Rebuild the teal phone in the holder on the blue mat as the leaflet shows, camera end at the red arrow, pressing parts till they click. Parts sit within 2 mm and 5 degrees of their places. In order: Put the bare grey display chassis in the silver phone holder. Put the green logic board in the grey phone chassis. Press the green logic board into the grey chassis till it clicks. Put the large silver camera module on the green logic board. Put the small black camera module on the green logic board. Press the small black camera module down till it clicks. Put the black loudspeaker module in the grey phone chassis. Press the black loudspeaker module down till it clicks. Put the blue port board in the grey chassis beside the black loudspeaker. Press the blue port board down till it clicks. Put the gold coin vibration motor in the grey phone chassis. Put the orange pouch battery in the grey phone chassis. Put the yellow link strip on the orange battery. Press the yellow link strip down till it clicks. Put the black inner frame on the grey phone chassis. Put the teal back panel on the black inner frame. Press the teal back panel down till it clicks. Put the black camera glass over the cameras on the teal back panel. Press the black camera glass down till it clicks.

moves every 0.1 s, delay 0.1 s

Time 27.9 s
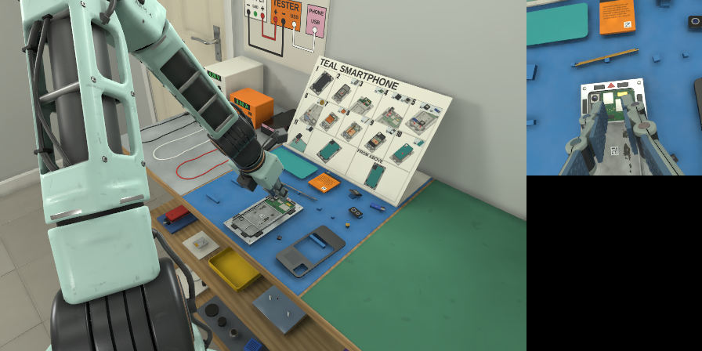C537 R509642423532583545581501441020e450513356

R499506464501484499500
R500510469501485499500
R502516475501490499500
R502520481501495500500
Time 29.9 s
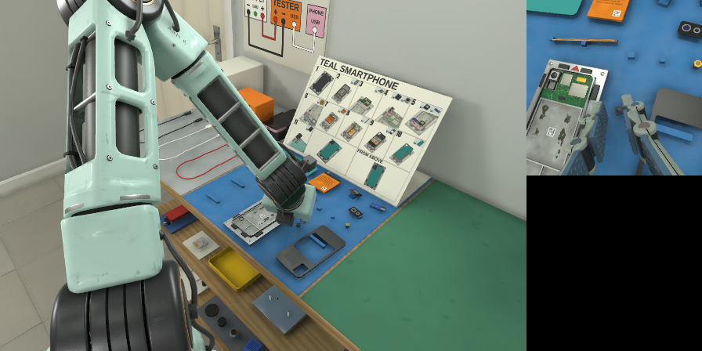C537 R521650412519581556594501467020e456523368

R500501501
R500500500
hold
R500501500500501500500
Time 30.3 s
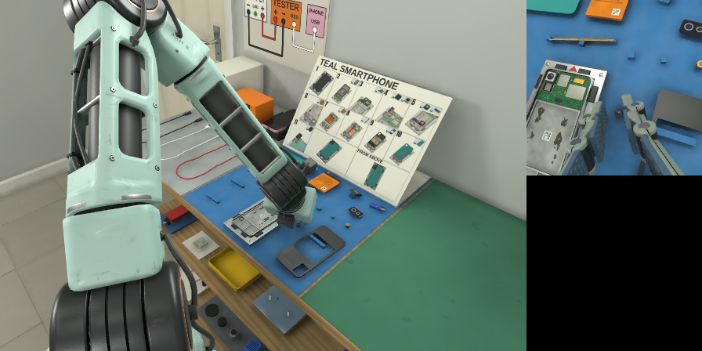C537 R521652413519581556594501467020e456525369

R500504502502504499500
R500507504503507498500
R500507503502505499500
R501505501501503500500
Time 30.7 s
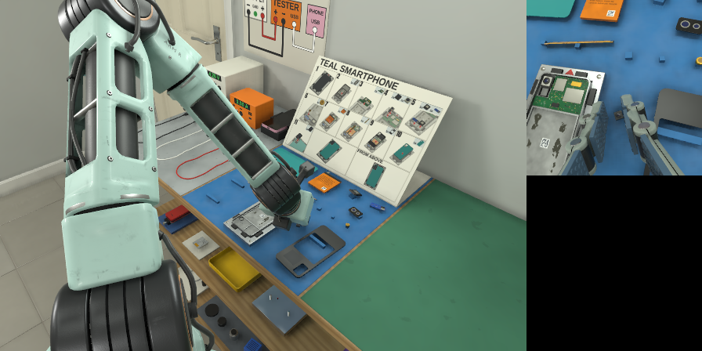C537 R521654414523579556592500461020e453528371

R501503500
hold
hold
R500501500500499500487
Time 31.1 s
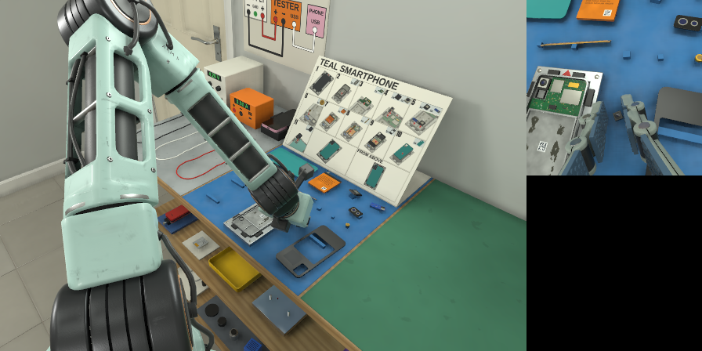C537 R521655414525579557591501459020e452530372

hold
R500501500500500500500
hold
hold
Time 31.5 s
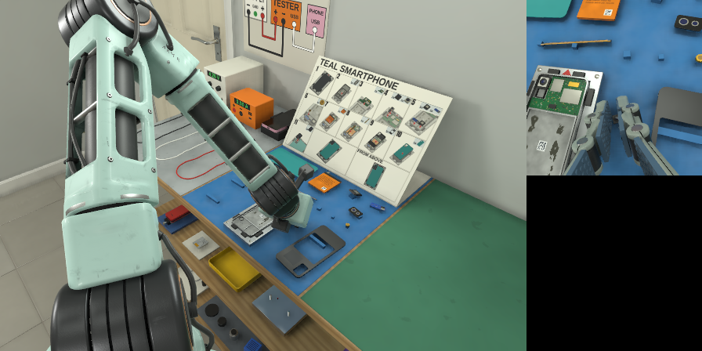C537 R521655414525579557592500460009e452530372

hold
R500500500500500500497
hold
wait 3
R499493502
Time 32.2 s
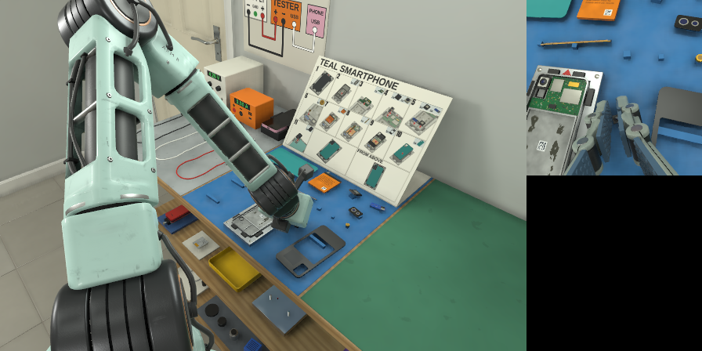C537 R521655414525579557592500460009e451530372

R497485504500501500500
R492479511500506500500
R487478519501511499500
R483483525501514499500
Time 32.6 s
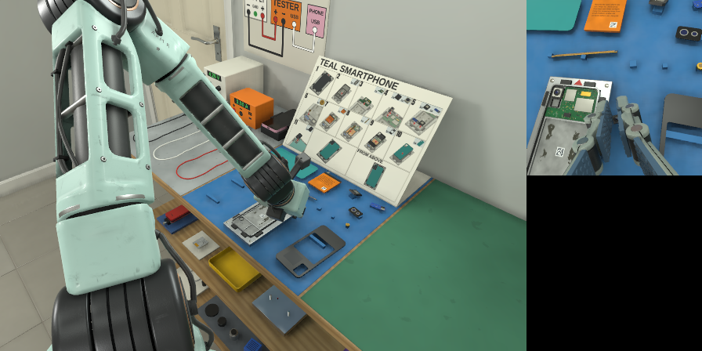C537 R519648418528578555589501454009e450524367

R481490526501516499500
R481496526502517499500
R481502525502516498500
R484508522501513499500
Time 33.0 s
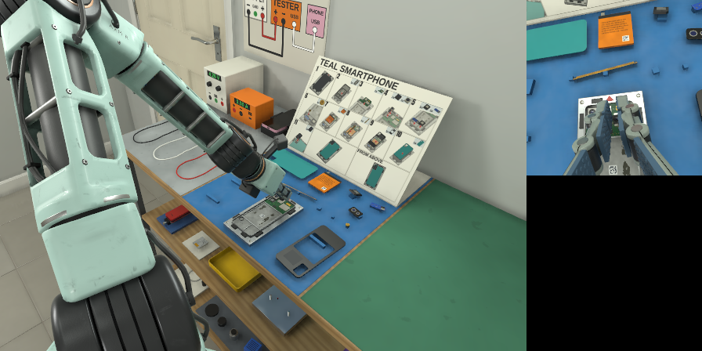C537 R511645429541577549576501435009e438523362

R487513517501509499500
R492514510
R496511505
R500506502
